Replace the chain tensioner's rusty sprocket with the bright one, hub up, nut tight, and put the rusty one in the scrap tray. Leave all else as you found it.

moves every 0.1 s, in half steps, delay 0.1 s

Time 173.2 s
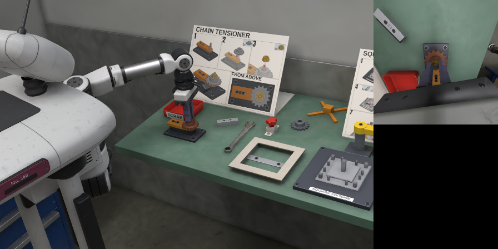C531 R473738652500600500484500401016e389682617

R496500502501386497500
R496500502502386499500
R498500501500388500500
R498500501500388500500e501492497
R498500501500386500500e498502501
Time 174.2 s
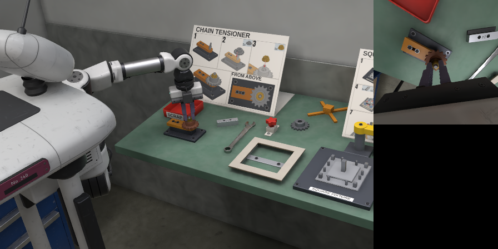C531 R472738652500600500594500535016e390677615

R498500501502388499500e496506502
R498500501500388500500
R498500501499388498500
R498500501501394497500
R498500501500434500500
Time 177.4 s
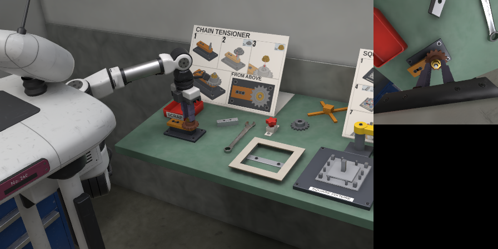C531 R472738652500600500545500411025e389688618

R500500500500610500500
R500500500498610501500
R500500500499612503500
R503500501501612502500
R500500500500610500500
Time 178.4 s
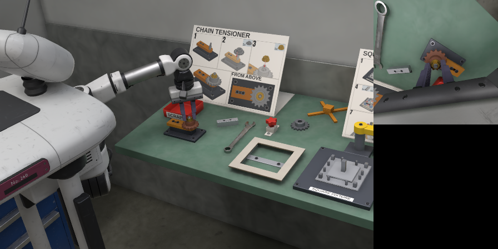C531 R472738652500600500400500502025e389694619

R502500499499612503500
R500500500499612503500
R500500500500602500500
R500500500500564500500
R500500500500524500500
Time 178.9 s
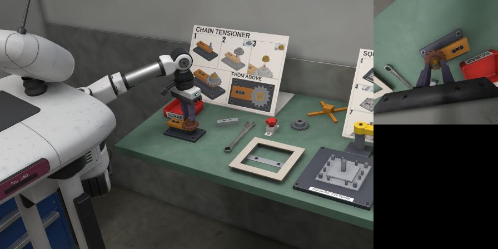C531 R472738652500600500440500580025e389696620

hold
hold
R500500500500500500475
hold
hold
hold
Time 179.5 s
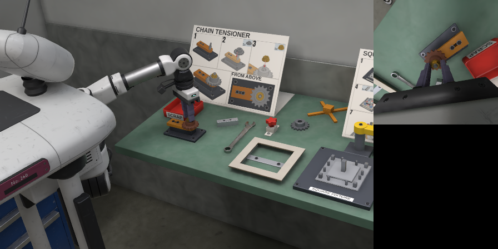C531 R472738652500600500449500586021e389696620

hold
hold
R500500500500492500500
R500500500500454500500e500500500
R500500500500412500500
R500500500500394500500
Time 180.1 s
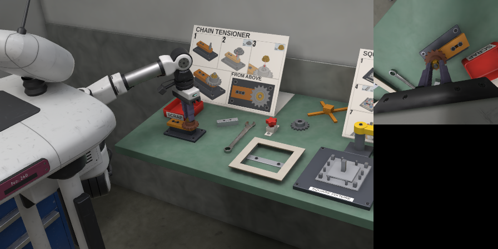C531 R472738652500600500437500578018e389696620

R500500500500390500500
R500500500501390497500
R498500501501390497500e497496499
R498500501499390498500
R500500500499388498500
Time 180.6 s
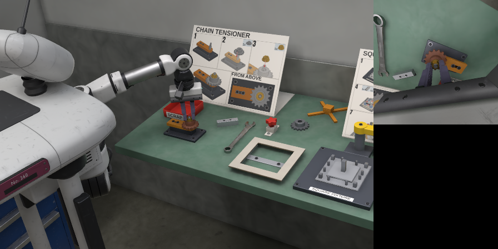C531 R472738652500600500401500488018e389694619

R500500500501388497500
R500500500501390497500
R498500501501390497500
R498500501500390500500
R498500501500390500500
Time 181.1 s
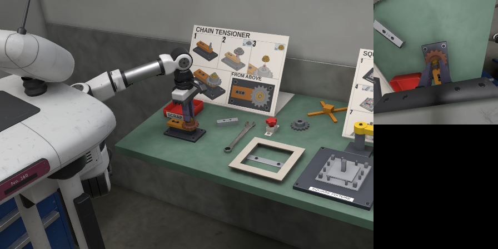C531 R472738652500600500459500409018e389691619

R498500501502388499500e500496500
R498500501502388499500
R498500501500390500500
R498500501500390500500
R498500501499390498500
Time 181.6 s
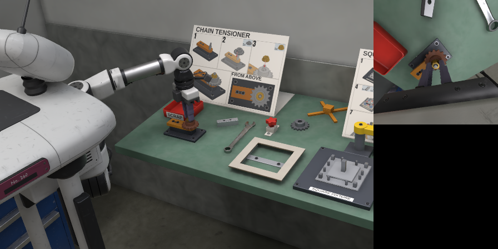C531 R472738652500600500557500418018e389688618

R498500501501388497500
R498500501502388499500
R498500501500390500500
R498500501499390498500
R498502501500390500500
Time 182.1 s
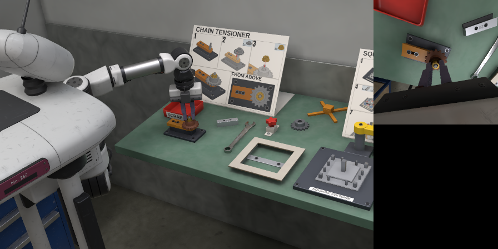C531 R472738652500600500600500506018e389683617

R498502501500388500500
R498502501500388500500
R498502501500390500500
R498502501500390500500
R498502501502396499500
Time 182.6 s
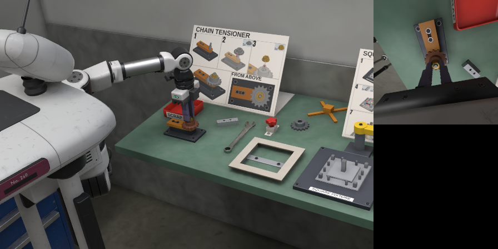C531 R472738652500600500537500593018e390676615

R498502501502434499500
R498502501500476500500
hold
hold
R496502502500500500510
R498502501500500500507
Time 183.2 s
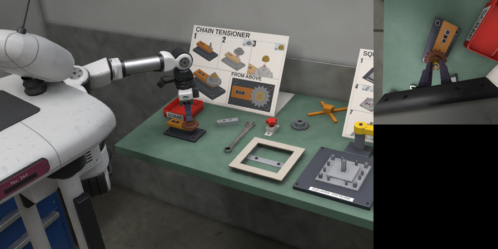C531 R473738652500600500498500600018e390674614

hold
hold
R500500500501526502500
R500498500501570502500
R500500500500600500500
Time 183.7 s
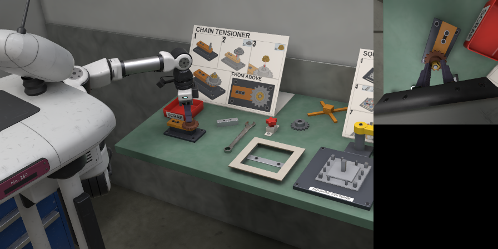C531 R472738652500600500505500600025e390674614

R500500500500610500500
R500500500501610502500
R502500499501610502500e500528509
R502500499500610500500
R500500500498610501500
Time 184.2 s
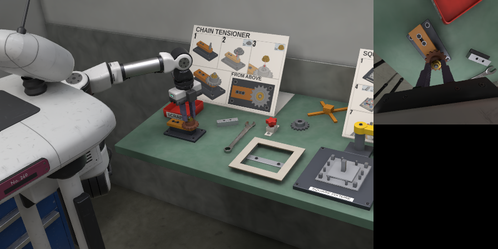C531 R472738652500600500590500543025e389682617

R500500500501610502500
R502500499501612502500
R500500500501612502500
R500500500500610500500
R500500500500610500500
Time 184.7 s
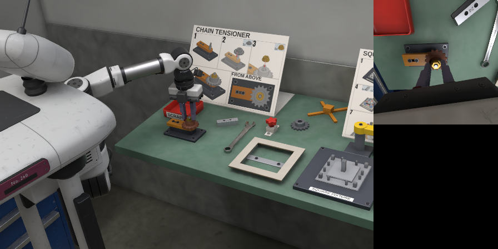C531 R472738652500600500583500444025e389686618

R500500500499610503500
R500500500499610503500
R501500502500610500500
R500500500500610500500
R500500500501612502500
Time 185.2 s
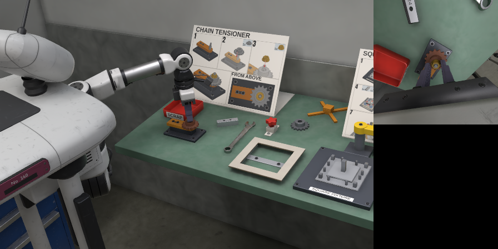C531 R472738652500600500496500400025e389690619

R500500500501612502500
R500500500501610502500
R500500500498610501500
R500500500498610501500
R500500500501610502500
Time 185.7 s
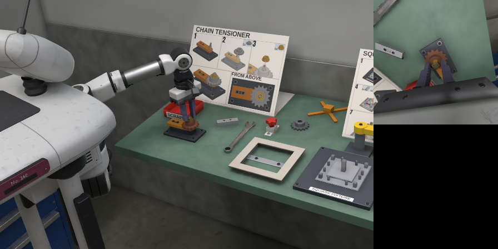C531 R472738652500600500417500444025e389692619

R502500499501610502500
R502500499501612502500
R500500500501612502500
R500500500500610500500
R500500500498610501500
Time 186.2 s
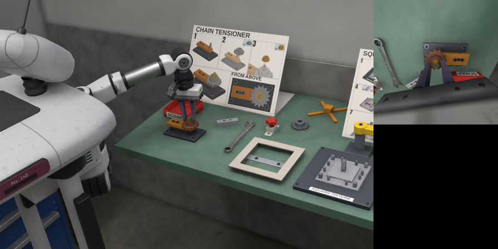C531 R472738652500600500409500542025e389695620

R500500500501586502500
R500500500501542502500
hold
R500500500500500500500
hold
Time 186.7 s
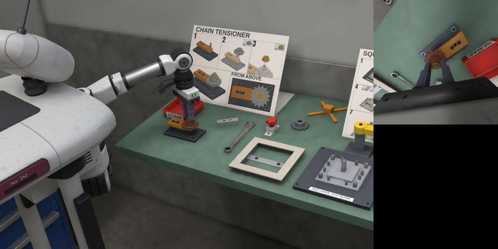C531 R472738652500600500449500586025e390696620

R500500500500500500475
hold
hold
hold
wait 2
R500500500500476500500
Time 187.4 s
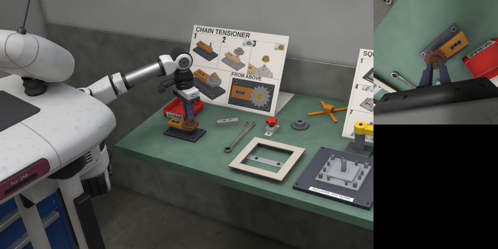C531 R472738652500600500449500586016e390696620

R500500500500434500500e500502500
R500500500499406498500
R500500500501396497500
R500500500502394499500
R500500500499394498500
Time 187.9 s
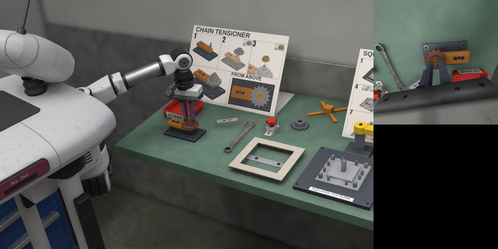C531 R472738652500600500403500522016e390695620

R500500500499396498500
R500500500499396498500
R500500500501394497500
R498500501501394497500
R500500500499394498500
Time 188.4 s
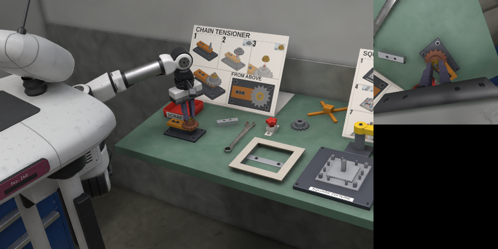C531 R472738652500600500421500439016e389692619

R500500500499394498500e500496500
R500500500500394500500
R498500501500394500500
R498500501501396497500
R498500501502396499500
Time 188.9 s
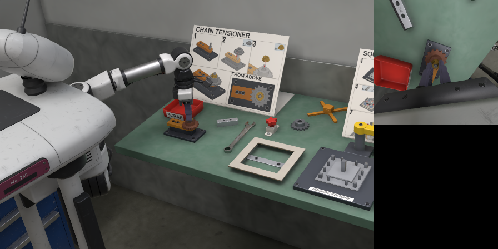C531 R472738652500600500507500400016e389690619

R498502501500394500500
R498502501500394500500
R498502501500394500500
R498502501500394500500
R498502501502394499500
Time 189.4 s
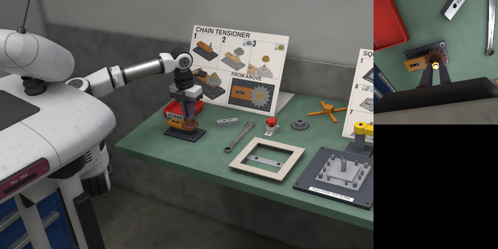C531 R472737652500600500587500450016e389686618

R498502501502394499500
R498502501499394498500e498490496
R498502501499394498500
R498502501500394500500
R498502501500394500500
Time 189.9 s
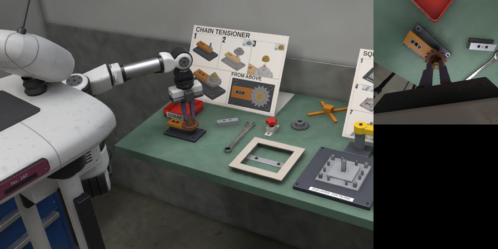C531 R472737652500600500585500553016e389680616

R498502501502394499500
R498502501500396500500
R498502501500418500500
R498502501500460500500
R498502501500490500500
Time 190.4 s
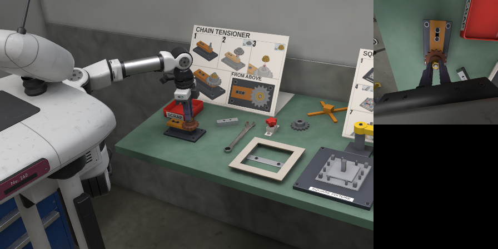C531 R473737652500600500526500597016e390676615

hold
hold
R498502501500500500510
R498502501500500500509
hold
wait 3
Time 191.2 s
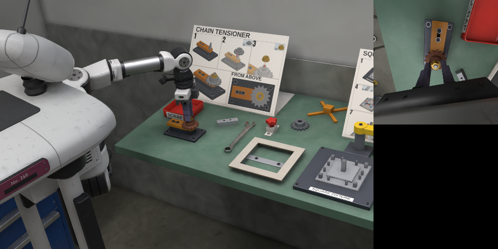C531 R472738652500600500524500597025e390676615

R500500500500524500500
R500500500501568502500
R500500500501598502500
R502500499500608500500e495528509
R500500500500608500500
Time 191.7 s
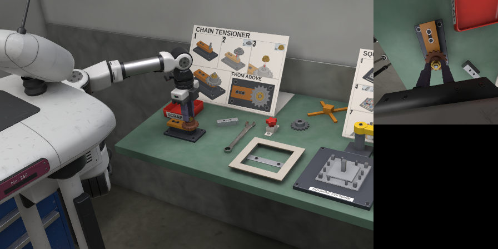C531 R472738652500600500570500572025e389680616

R500500500500608500500
R500500500501608502500
R500500500501608502500
R500500500501608502500
R500500500500608500500
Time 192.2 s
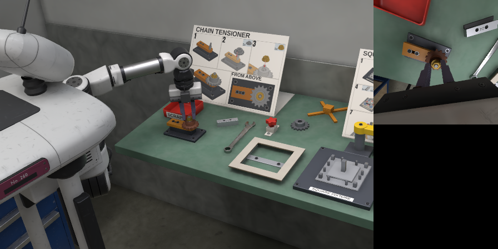C531 R472738652500600500599500490025e389684617

R502500499498608501500
R501500502501608502500
R500500500501608502500
R500500500500608500500
R500500500500608500500
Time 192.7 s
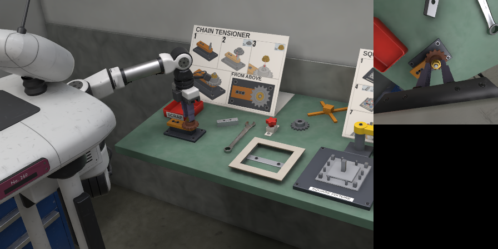C531 R472738652500600500535500406025e389689618

R500500500501608502500
R500500500499608503500
R500500500499608503500
R500500500501608502500
R500500500500608500500
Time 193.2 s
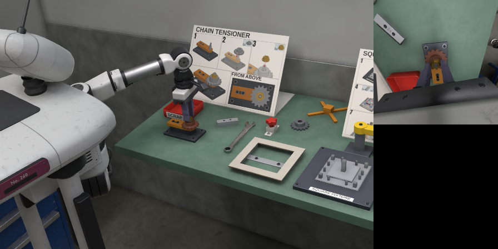C531 R472738652500600500448500414025e389691619

R500500500500608500500
R500500500501608502500
R502500499501608502500e504516503
R502500499499608503500
R500500500499608503500
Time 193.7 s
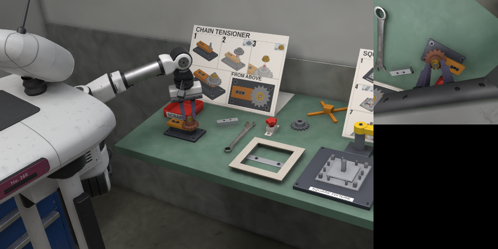C531 R472738652500600500400500508025e390695620

R500500500500610500500
R500500500500586500500
R500500500501542502500
hold
R500500500500500500500
